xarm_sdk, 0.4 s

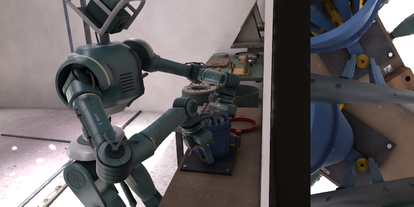R 410 -105 38, 24 26 -94, 73 -68 1, 29. L 413 114 39, -24 -25 -94, -74 68 1, 28. Base. Camera 585 -1039 540, -33 90 -30, 94 32 -8
right.set_servo_cartesian([409.9, -104.8, 38.1, 179.7, -20.7, 47.4])
right.set_gripper_position(221)
left.set_servo_cartesian([412.8, 114.0, 39.0, 179.4, -20.0, -132.4])
left.set_gripper_position(217)
base.move(0.0, 0.0, 0.0)

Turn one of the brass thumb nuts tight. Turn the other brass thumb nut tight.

right.set_servo_cartesian([410.3, -105.2, 38.5, 179.9, -20.4, 84.0])
right.set_gripper_position(337)
left.set_servo_cartesian([411.6, 114.7, 38.2, 180.0, -19.8, -96.0])
left.set_gripper_position(327)
base.move(0.0, -0.1, 0.0)
